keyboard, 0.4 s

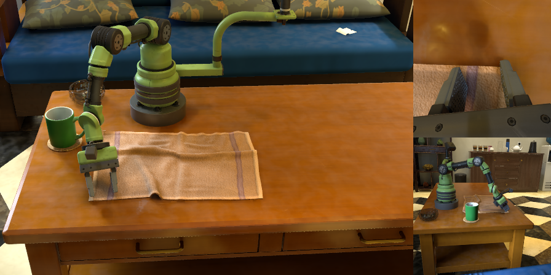R -251 843 1056, 18 82 -55, -95 1 -30, 47. Camera 866, 1 54 84, 100 -1 0

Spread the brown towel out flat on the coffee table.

> a11 r40 w13 e1
